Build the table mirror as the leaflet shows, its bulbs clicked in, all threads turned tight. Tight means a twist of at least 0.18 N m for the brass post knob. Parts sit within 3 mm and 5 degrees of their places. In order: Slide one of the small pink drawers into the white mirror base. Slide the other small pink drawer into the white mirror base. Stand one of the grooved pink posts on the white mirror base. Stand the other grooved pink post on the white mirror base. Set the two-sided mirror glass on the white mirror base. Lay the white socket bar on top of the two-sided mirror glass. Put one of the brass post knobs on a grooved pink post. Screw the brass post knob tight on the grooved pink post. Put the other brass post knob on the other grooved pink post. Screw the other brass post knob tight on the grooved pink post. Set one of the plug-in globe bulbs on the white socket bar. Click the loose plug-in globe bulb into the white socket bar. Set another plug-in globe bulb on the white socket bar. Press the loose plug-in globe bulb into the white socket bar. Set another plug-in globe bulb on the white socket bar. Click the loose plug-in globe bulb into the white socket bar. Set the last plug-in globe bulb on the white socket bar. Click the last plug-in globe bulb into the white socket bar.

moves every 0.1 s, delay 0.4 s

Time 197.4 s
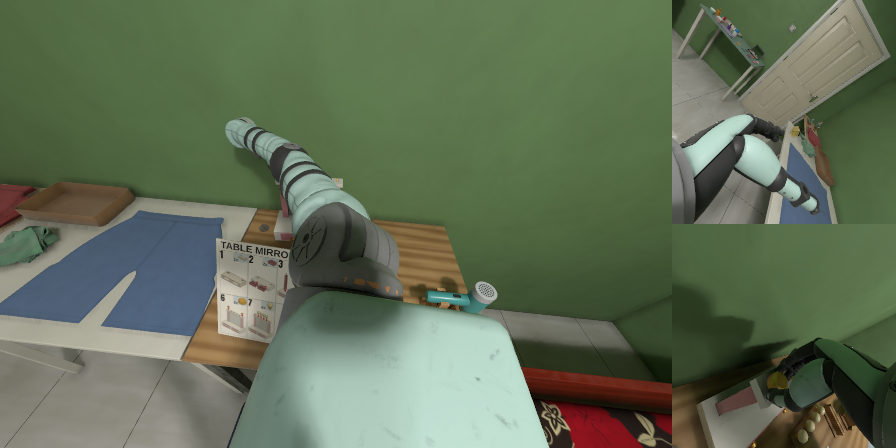C546 R454618428500600500592500540020t513524604i518557605m504556605e477566358 L394591220470499595591471529081t513510603i518411604m503411605e474625142 E420545

Rt502514496
Rt502517495i500489497m500495498
Rt501512497i500492498m500496499
Rt500503499i500498499m500499499
R501498498500499500500t500499500i499501500m500501500
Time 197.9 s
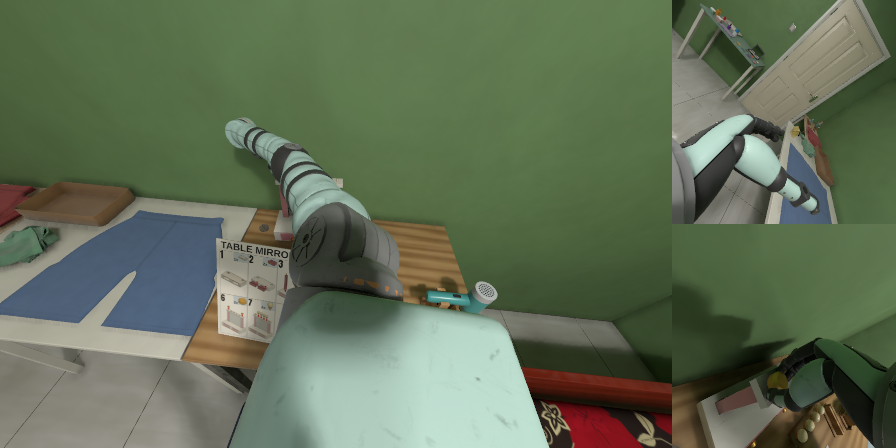C546 R454618427500600500592500540019t513524604i518557605m503556605e477566358 L394591220470499595591471529081t513510603i518411604m503411605e474625142 E420545

R501498499500495500500t500498500i499502500m500502500
R501498499500488500500t500498500i500502500m500502500
R502498499500472500500t500498500i500502500m500502500
R502498499500456500500i500501500
R502497498500449500500
R502497498499448501500i500499500
R500497498499448501500
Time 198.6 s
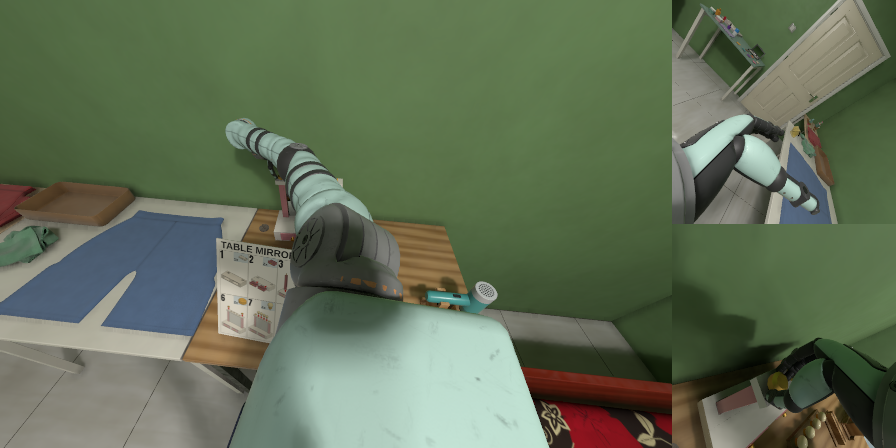C546 R454619427500600500585500553024t513522604i518559605m503558605e489566361 L394591220470499595591471529081t513510603i518411604m503411605e474625142 E420545

R499497498500448501500e530468498
R500498498499447501500t500499500
R500498499499448500500
R500497501501450501500e517515498
R501497502501452502500
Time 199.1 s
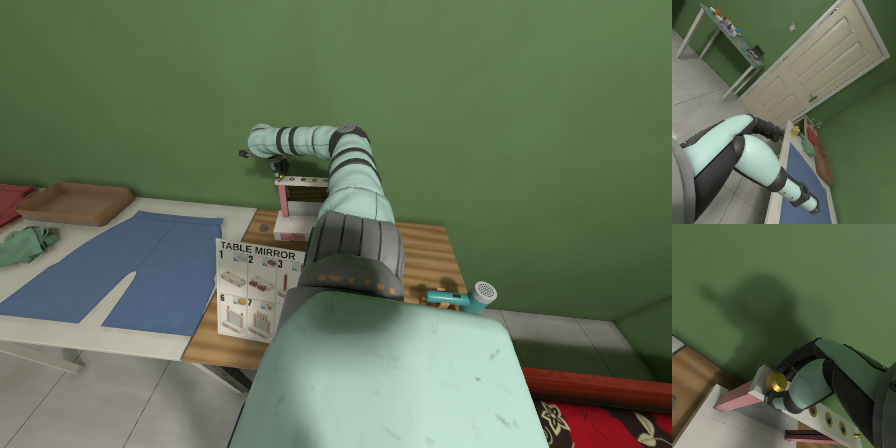C546 R454619427501600500505500600026t513520604i518559605m503559605e513552362 L394591220470499595591471529081t513510603i518411604m503411605e474625142 E420545

R503497502500452501500i500501500
R502498501500451500500t500499500
R500499499500458500500
R498499497500468501500
R499499496501482500500
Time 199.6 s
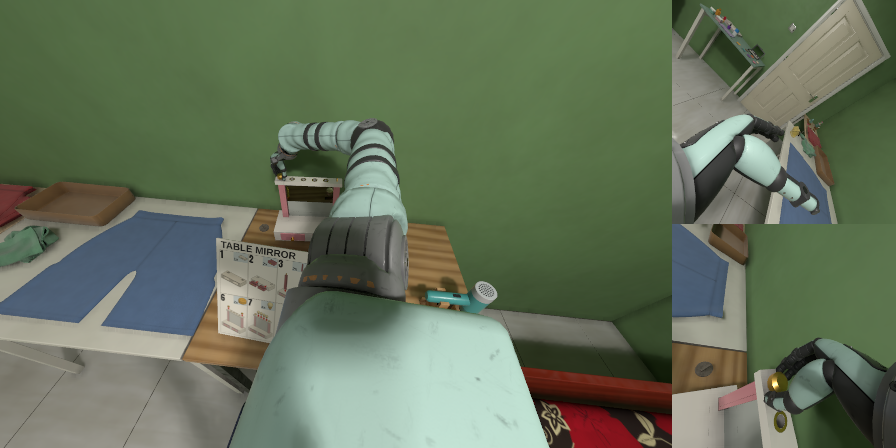C546 R454618427501600500421501562027t513520604i518559605m503559605e519562361 L394591220470499595591471529081t513510603i518411604m503411605e474625142 E420545

R501498497501494499500
Rm501501500
hold
hold
hold
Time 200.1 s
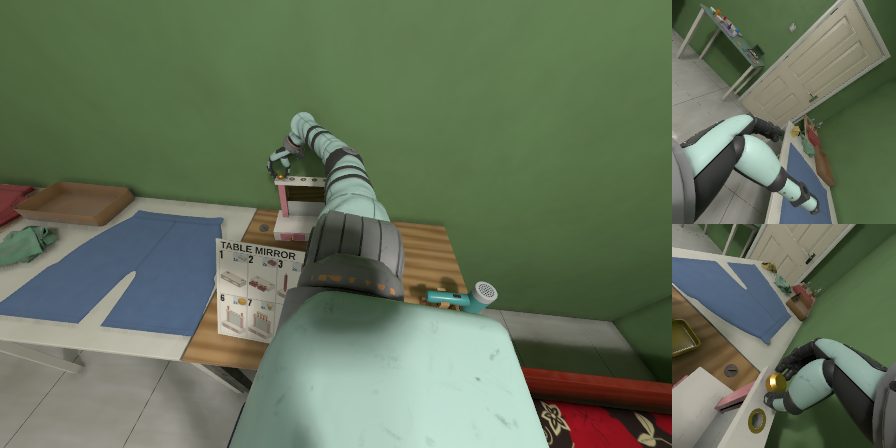C546 R454619427500600500400500508028t513519604i518560605m503559605e506569361 L394591220470499595591471529081t513510603i518411604m503411605e474625142 E420545

R500498500
hold
hold
hold
Rt500505500i500495500m500496500
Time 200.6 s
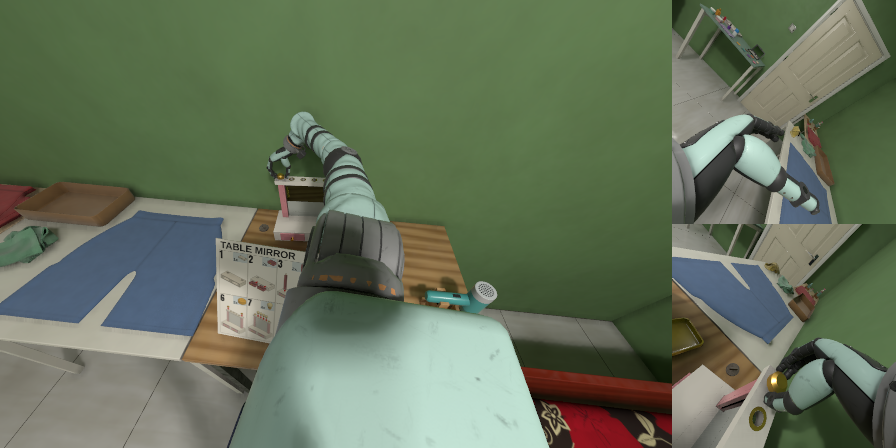C546 R454618427500600500400500508029t513519604i518560605m504560605e505569361 L394591220470499595591471529081t513510603i518411604m503411605e474625142 E420545

R501498499500501500500
R501498499500505500500i500495500
R501498499500511500500t500499500i500499500m500496501
R502498499501526500500t500504499i500496499m499500500
R502497499501541500500t502512497i499491498m500498499
R501498498500547501500t503521494i499487496m500496498
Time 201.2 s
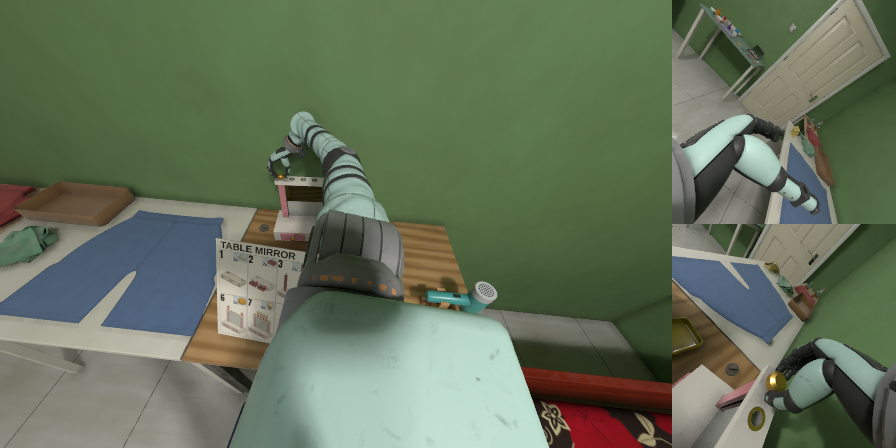C546 R454618427501600500400501510023t513521605i518557606m504557605e506569361 L394591220470499595591471529081t513510603i518411604m503411605e474625142 E420545

R499498497500547501500t503521493i499485495m500495498
R498498496500546501500t503521493i499484494m500495498
R499498498500547501500t504520493
R500498500500548501500i499484495
R501498501500550500500
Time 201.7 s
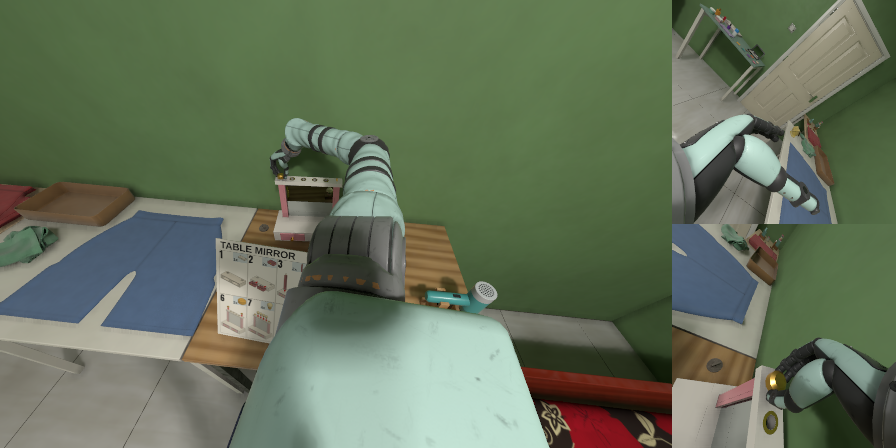C546 R454618428502600500427501568019t512524604i518557606m504554604e519554361 L394591220470499595591471529081t513510603i518411604m503411605e473625142 E420545

R501497500500550500500
R500498499501550500500
R500498499500550500500
R499498498500549499500
R499498497500542499500
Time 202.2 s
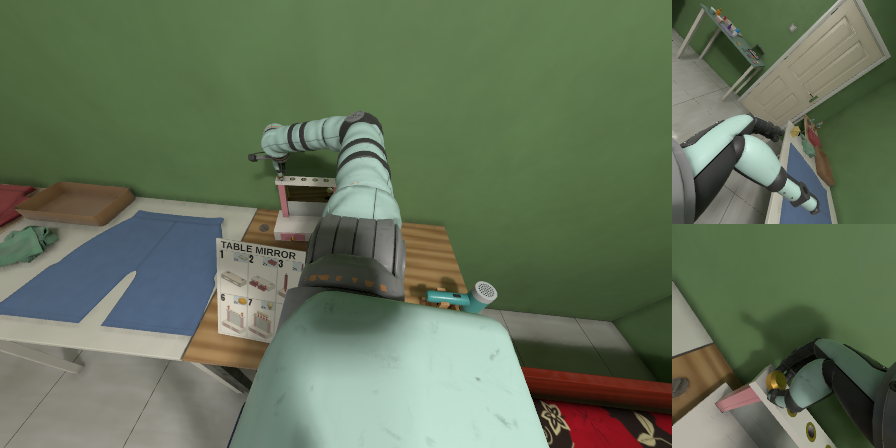C546 R454619428500600499508501600018t511524604i518557605m503554604e510555363 L394591220470499595591471529081t513510603i518411604m503411605e474625142 E420545

R499498496500533499500
R500498496499524500500
R501498497499517500500
R501498497500509500500t505515496i500486496m500497500
Rm500498500
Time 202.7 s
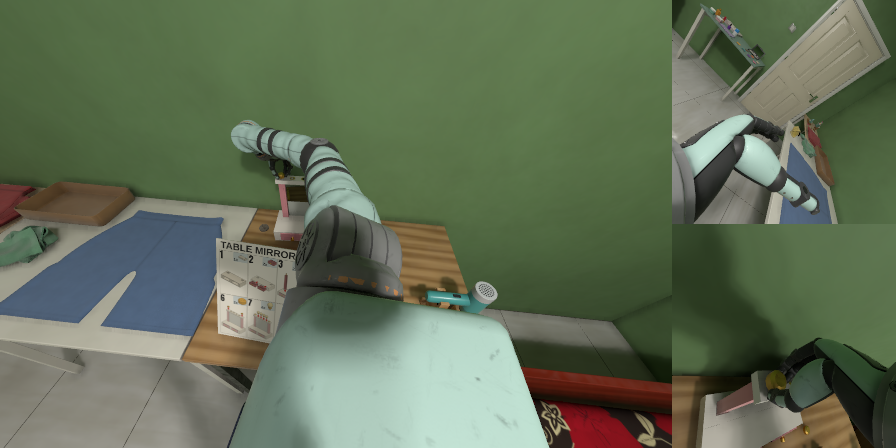C546 R454618428500600500577500563018t511524604i518557606m503554604e491566361 L394591220470499595591471529081t513510603i518411604m503411605e474625142 E420545

Rt505514496i499487496
hold
hold
hold
R501498498
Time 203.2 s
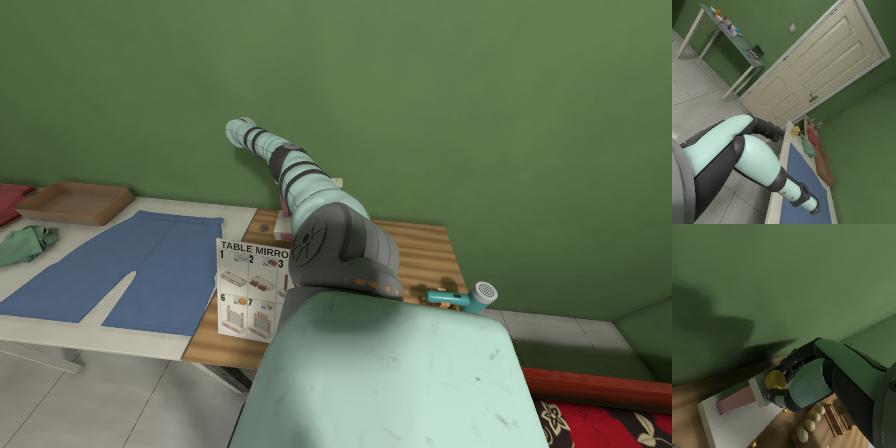C546 R454618428500600500592501540018t512524604i519557606m503554605e477566358 L394591220470499595591471529081t513510603i518411604m503411605e474625142 E420545

R502498497500501500500
hold
R501498498500500500500
hold
hold
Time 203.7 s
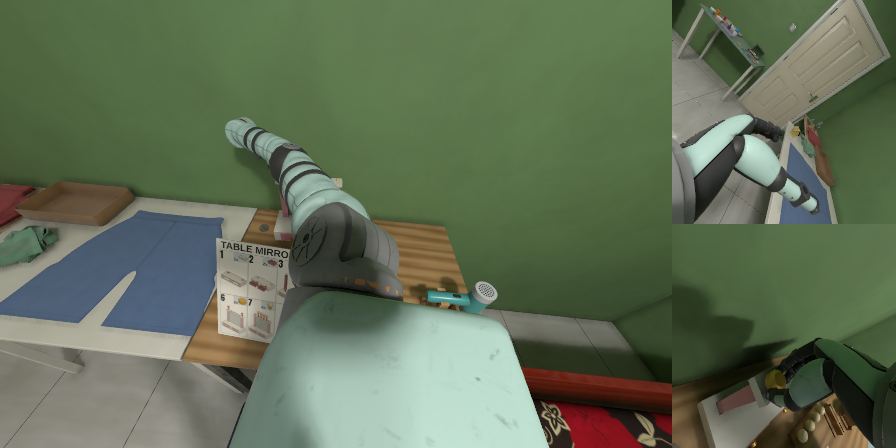C546 R454618427500600500592500540018t513524604i518557606m503554605e477566358 L394591220470499595591471529081t513510603i518411604m503411605e474625142 E420545

Rt501509498i500492498m500499500
R501498499500499500500t500501500i500499500m500499500
R501498499500495500500t500499500i500501500m500501500
R502498499500489500500t500499500i500502500m500502500
R502498500500475500500t500498500i500502500m500503500
R502498499500459500500t500498500i500502500m500503500
R502497498500452501500t500497500i500502500m500503500
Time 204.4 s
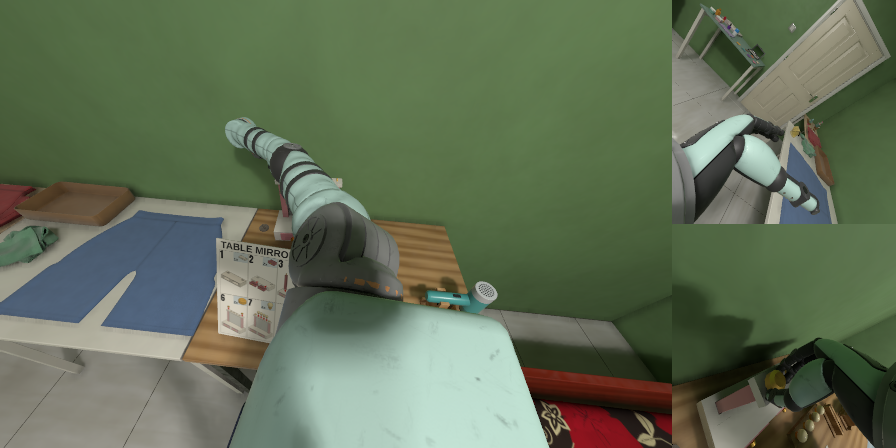C546 R454618427500600499590500543021t513522605i518558606m503554605e479567358 L394591220470499595591471529081t513510603i518411604m503411605e474625142 E420545

R501497497500451501500
R500497498500450501500
R500497499499452500500m500501500
R500497499500461500500
R499497499500472501500i500499500
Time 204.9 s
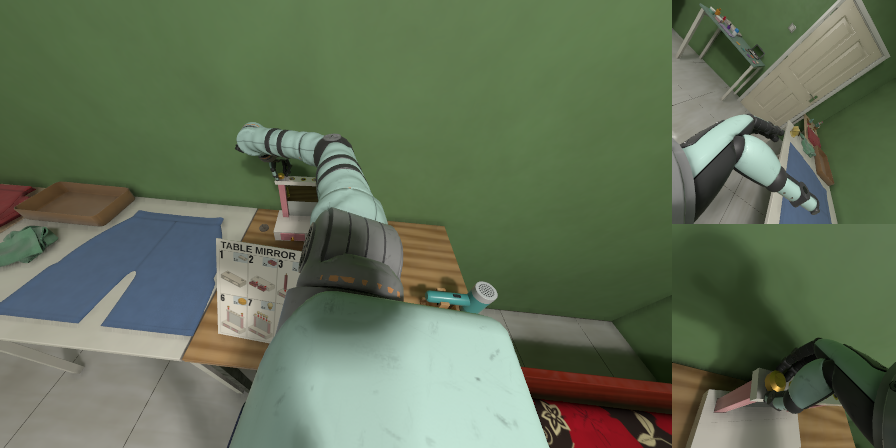C546 R454619427501600500539500592028t513519605i518561606m503558605e505560363 L394591220470499595591471529081t513510603i518411604m503411605e474625142 E420545

R500497500500485501500m500501501
R500497500500495501500e501494499
hold
hold
Rt500503500i500495500m501496500
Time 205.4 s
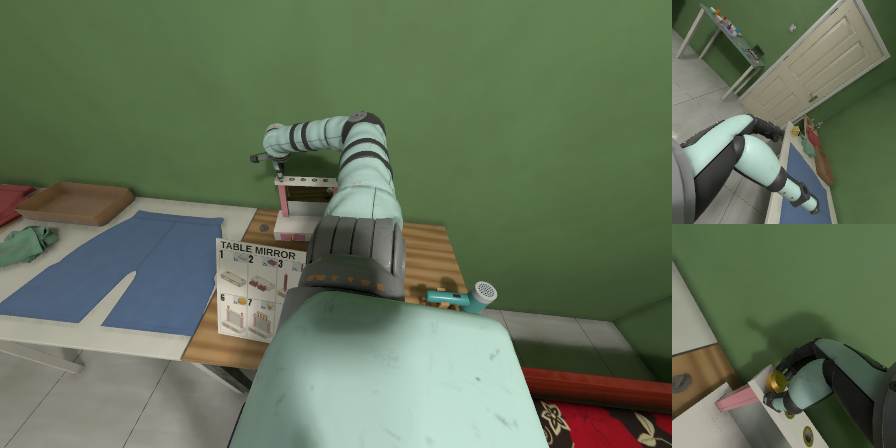C546 R454618427501600500478500597028t513519605i518561606m503559605e515550362 L394591220470499595591471529081t513510603i518411604m503411605e474625142 E420545

R500499499t500506500i500493500m501494500
Ri500492500m500494500
Rt499500500i500497500m500494500
Rt500508498i499492498m500497499
Rt502524491i499483493m500493496
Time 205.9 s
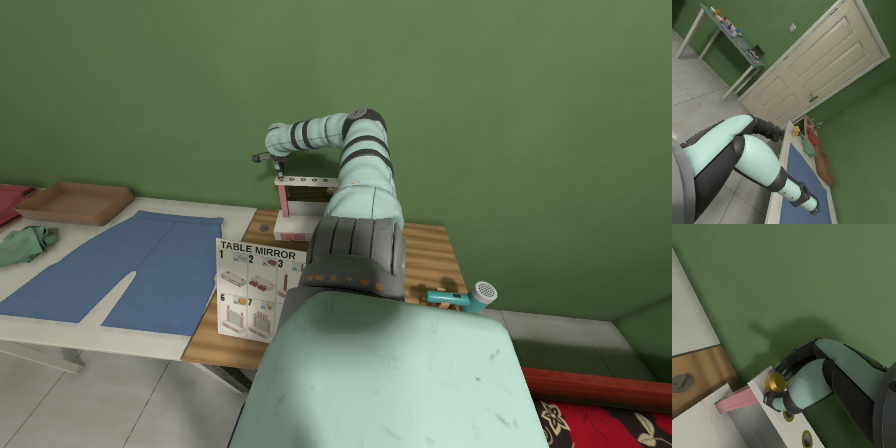C546 R454618427500600500477500597023t513521605i518557606m504557606e515549362 L394591220470499595591471529081t513510603i518411604m503411605e474625142 E420545

Rt504538482i498475488m500489494
Rt505540479i498473487m501488494
Ri497473487m501487494
hold
R501498499500501500500
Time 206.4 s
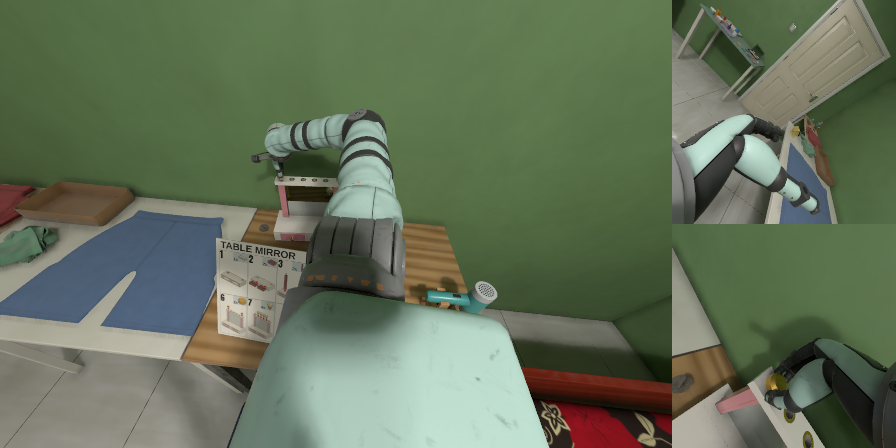C546 R454618427500600500477500597018t513522604i519554606m503553605e515549362 L394591220470499595591471529081t513510603i518411604m503411605e474625142 E420545

R501498499500506500500
R500498499500511500500
R500498499500513500500t507537481
R501498499500513500500
R501498498500514500500t508536482i497475488m501487494
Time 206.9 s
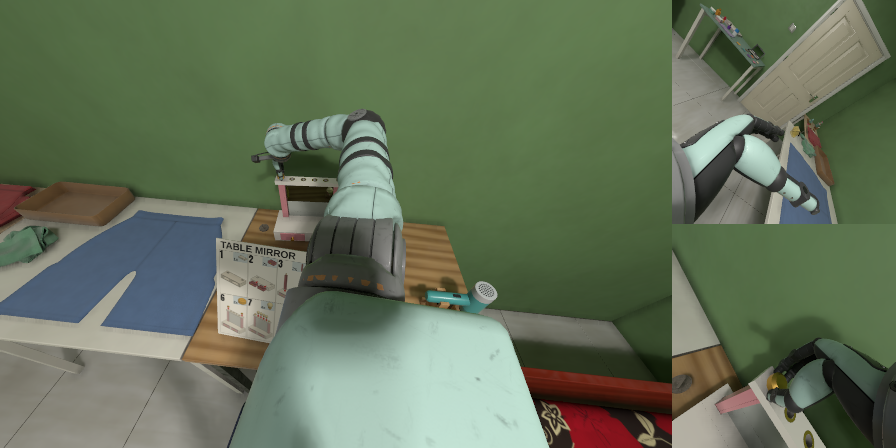C546 R454618427500600500481500598017t511524604i519554606m503553605e515550362 L394591220470499595591471529081t513510603i518411604m503411605e474625142 E420545

R501498498500513500500
R501498499500508500500t509535483i497475489
hold
Rt509534484i497476489
Rt507534484m500488495
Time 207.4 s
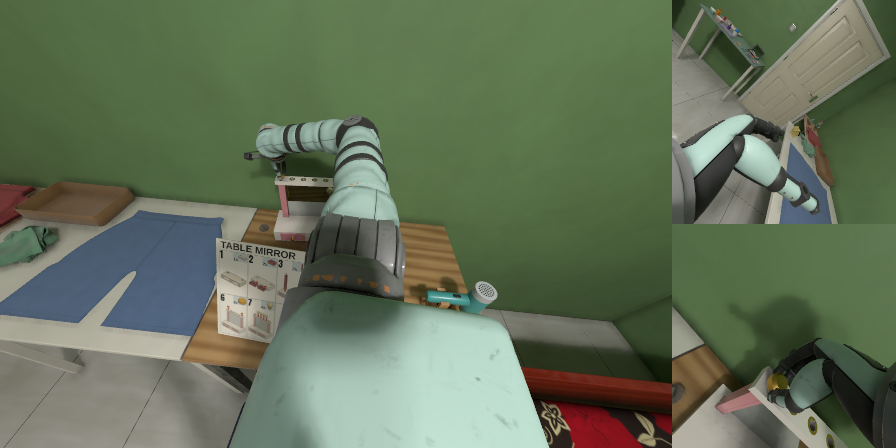C546 R454618427500600500504500600017t510524604i520553606m503554605e512553362 L394591220470499595591471529081t513510603i518411604m503411605e474625142 E420545

hold
R500498498500505500500
R500498498500511500500
R501498499500513500500t502534484m502491496
R501498499500512500500
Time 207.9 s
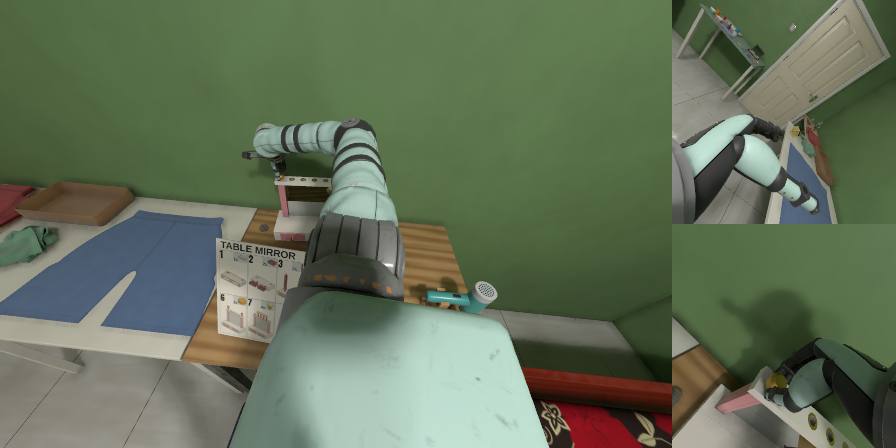C546 R454618427500600500508500600017t515523604i516554606m502552605e511554362 L394591220470499595591471529081t513510603i518411604m503411605e474625142 E420545

R500498498500512500500
R501498498500512500500
R501498499500508500500
Rt501535484i501475489
hold
